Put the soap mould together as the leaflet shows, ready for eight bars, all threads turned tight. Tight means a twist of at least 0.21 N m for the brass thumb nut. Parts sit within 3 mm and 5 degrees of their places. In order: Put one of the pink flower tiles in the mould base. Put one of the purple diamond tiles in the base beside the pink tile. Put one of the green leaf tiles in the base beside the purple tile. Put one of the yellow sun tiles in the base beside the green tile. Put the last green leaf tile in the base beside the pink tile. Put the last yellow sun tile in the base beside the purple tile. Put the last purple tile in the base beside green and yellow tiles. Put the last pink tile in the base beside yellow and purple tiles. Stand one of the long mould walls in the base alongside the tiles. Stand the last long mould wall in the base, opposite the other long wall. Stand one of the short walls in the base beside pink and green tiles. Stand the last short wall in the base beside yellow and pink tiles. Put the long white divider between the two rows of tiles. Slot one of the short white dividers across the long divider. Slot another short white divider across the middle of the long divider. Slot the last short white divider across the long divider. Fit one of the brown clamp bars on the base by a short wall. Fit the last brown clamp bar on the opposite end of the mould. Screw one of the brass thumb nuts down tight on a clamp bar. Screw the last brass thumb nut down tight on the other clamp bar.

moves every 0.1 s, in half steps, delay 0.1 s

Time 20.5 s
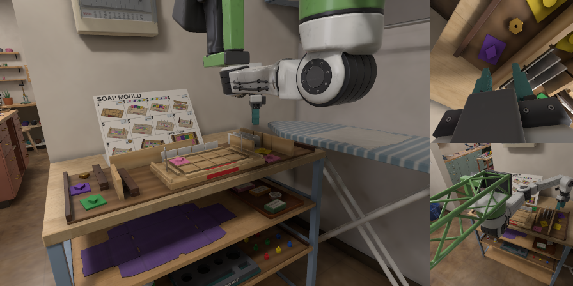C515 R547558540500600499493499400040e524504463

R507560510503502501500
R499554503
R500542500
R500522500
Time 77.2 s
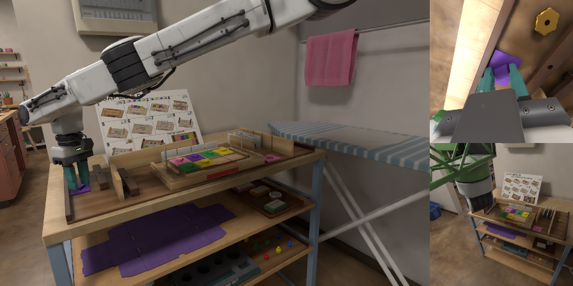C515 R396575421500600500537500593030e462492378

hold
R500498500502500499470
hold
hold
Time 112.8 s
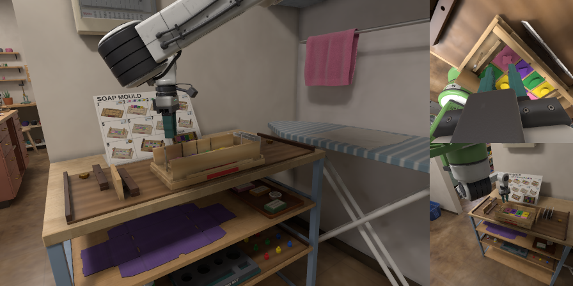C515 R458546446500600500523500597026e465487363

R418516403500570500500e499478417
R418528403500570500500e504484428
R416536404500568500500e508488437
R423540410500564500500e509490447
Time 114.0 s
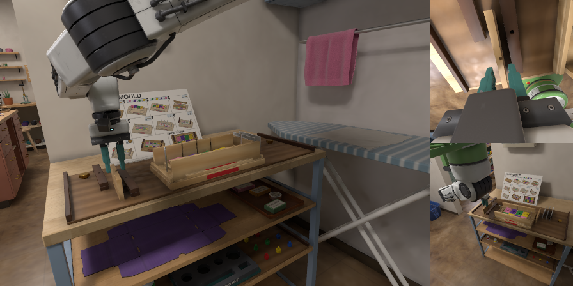C515 R429559412500600500587500549026e468483341

R500522500
R500534500
R500538500501498502473
R500530500
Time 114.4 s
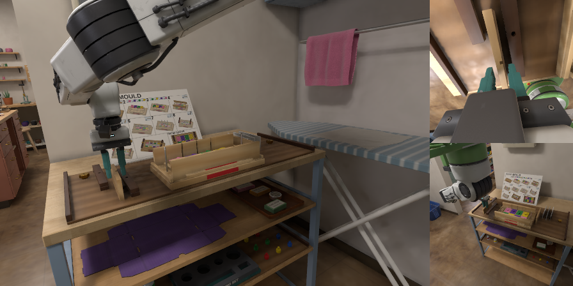C515 R429565412500600500587500549026e469486343

R500514500
hold
hold
hold
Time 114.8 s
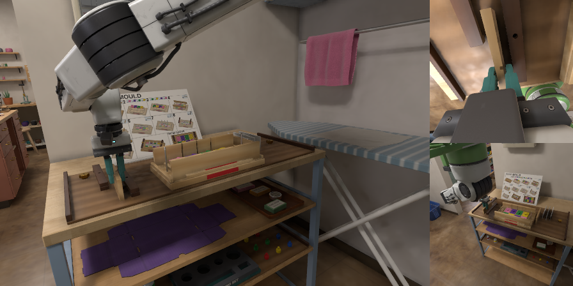C515 R429567412500600500587500549012e469487343

hold
hold
hold
R500478500
R503454501
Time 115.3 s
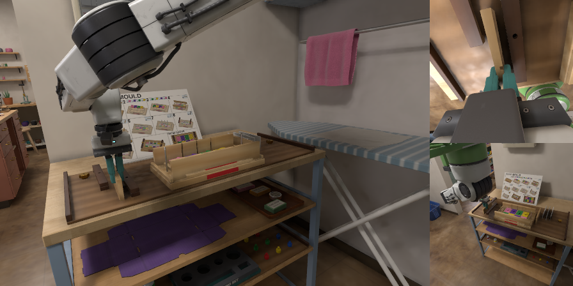C515 R429566412500600500587500549011e469487343

R509438505e488466488
R518434511
R535432524
R553432535500498500500
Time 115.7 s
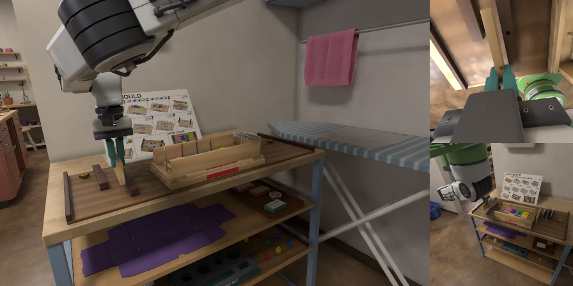C515 R433553415499600500587500549011e467481340

R578436550498496505500
R596440559496496511500e483476530
R603446567495496513500e478476548
R600454564495496513500e478482563
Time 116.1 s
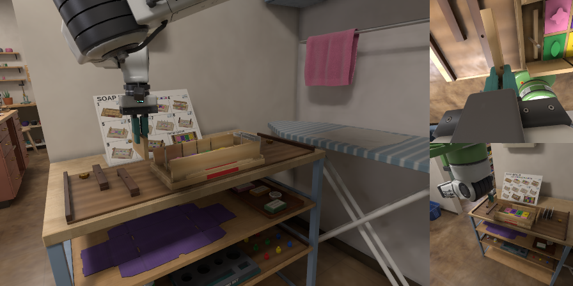C515 R451540427492600498585508552011e464476346

R589468556495496513500e483490567
R571482544495498513500
R551504529495498513500
R533524520495498513500
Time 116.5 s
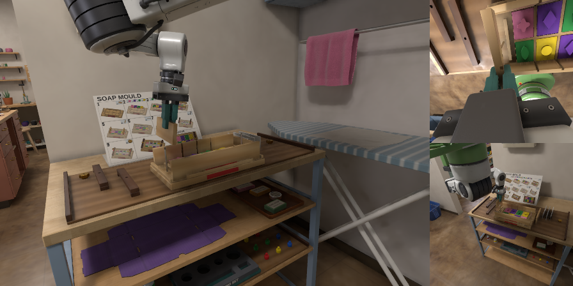C515 R466536436483598494583518553011e461475358

R516532510496498511500
R506532504497500508500
R502522499498500505500
R502512499
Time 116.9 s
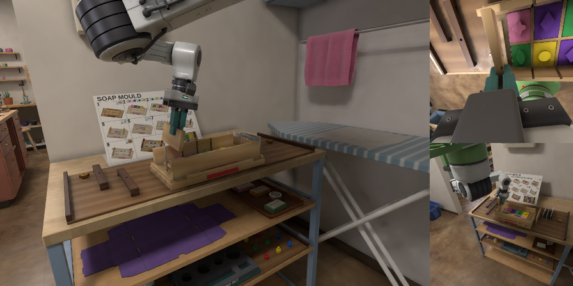C515 R468543437477597491581524553011e462478363

R500504500
hold
hold
R502504499
R502510499
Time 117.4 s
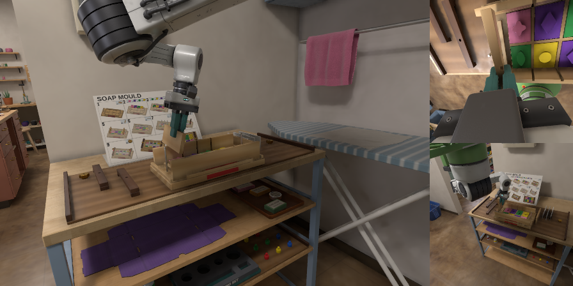C515 R469543438476597491581525553011e462478363

R500512500
R500510500
R503506497
R505504496
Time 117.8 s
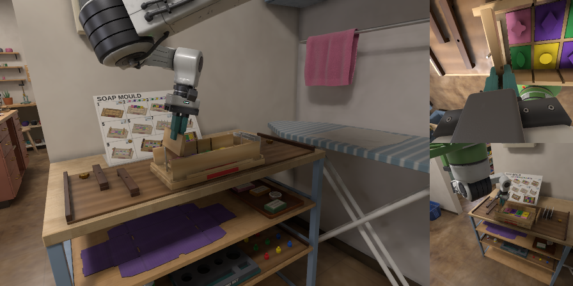C515 R469546437476597491581525553011e462479363

R503508497497500499500
R500516500497500497500
R499530503494500496500
R497542503494500496500e505512520
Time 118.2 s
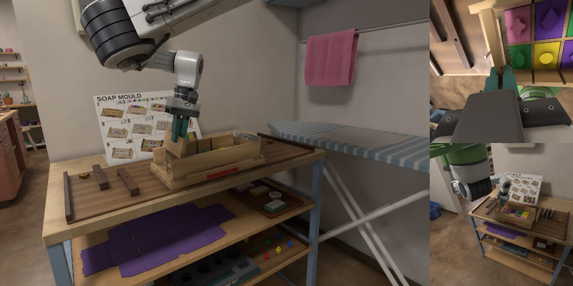C515 R469549437478597489582525552011e463481364

R497546503
R499542503
R503530501
R504516500
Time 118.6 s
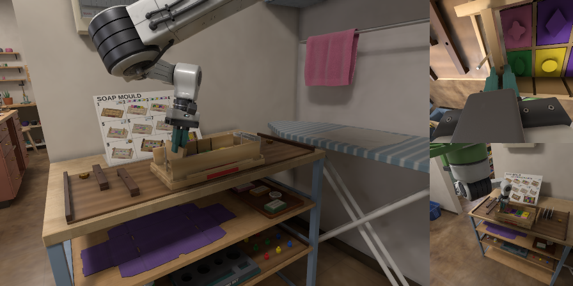C515 R469558438479597487582525552011e464485366

R503506503
R503502503503500497500
R500502500508500488500
R496504495514500478500
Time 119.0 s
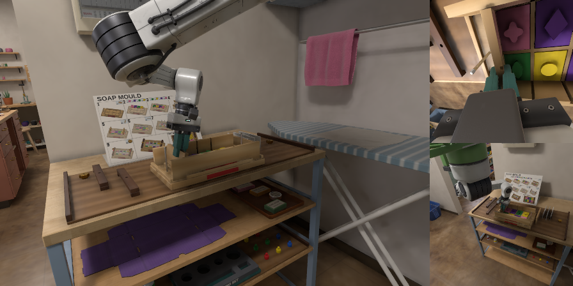C515 R469559438481597488582523552011e465486364

R492508493518500472500
R490508493518500472500
R494506496512500483500
R497506499
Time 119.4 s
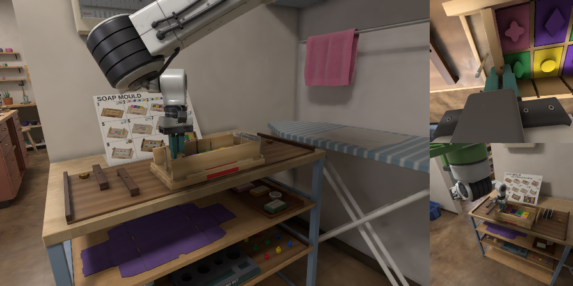C515 R467561437499600500585501553011e468490355

R499504498500500500500
hold
hold
hold
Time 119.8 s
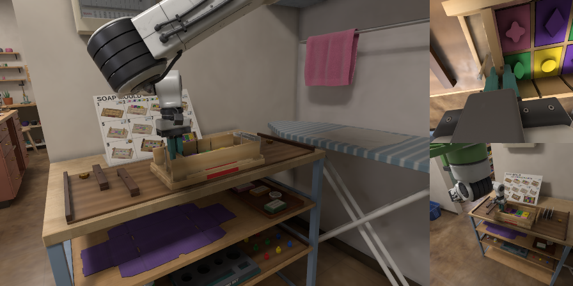C515 R467562437500600501585500553011e468490354

R500500500500500500512
hold
hold
hold
hold
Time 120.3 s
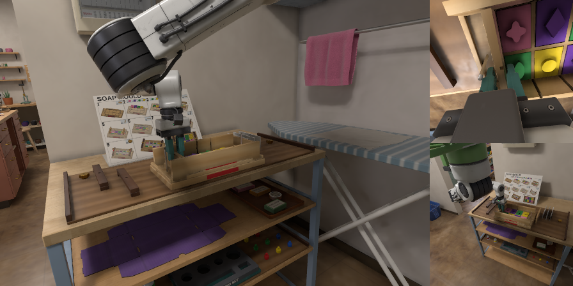C515 R467562437500600501585500553023e468490354

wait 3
R500474500
R501450502e487472500
R504440505e484466503
R515444513
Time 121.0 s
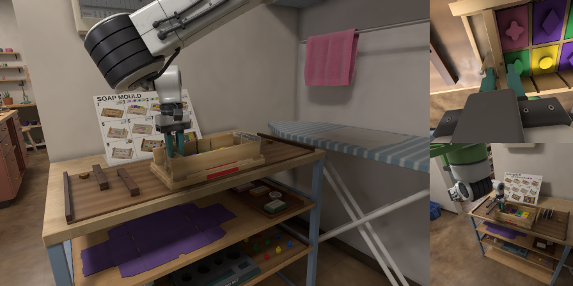C515 R467555437500600501585500553023e466486354

R537452532
R560460554500500500504
R580468573
R589476582e499500602
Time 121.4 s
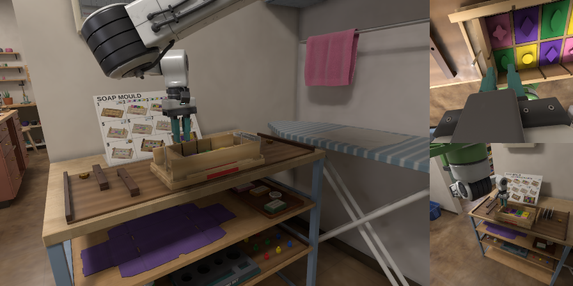C515 R476546445500600501585500553023e464484365

R595484586e505500612
R595488586e514504612
R595496586e525508612
R593504587e534508612
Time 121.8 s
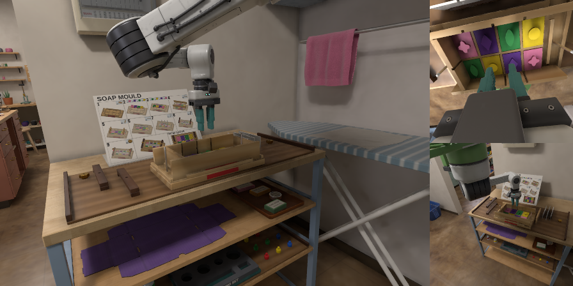C515 R496543463500600500585500553027e467485389

R593516587500500500500e544512610
R594530584e553516606
R591548583e562522597
R584560578e566524586
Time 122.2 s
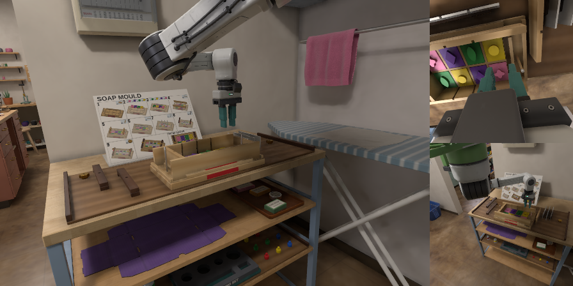C515 R515547481500600500585500553027e477488411

R564560558502498499500e557522562
R541550536
R517528518
hold
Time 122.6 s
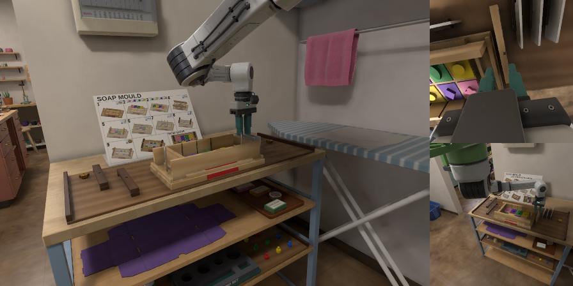C515 R527559492500600500584500554027e487492421

R498500501
hold
hold
hold
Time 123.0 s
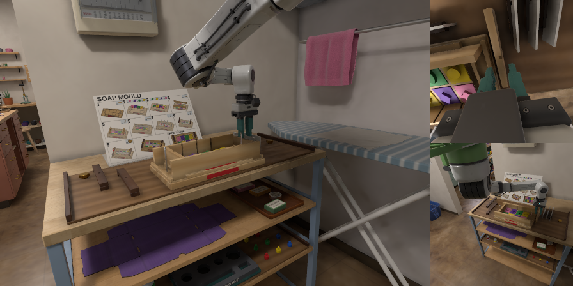C515 R527559493500600500584500554027e487492421

R500510500
R498522501
R498534501
R499536503500500500473
R500528500
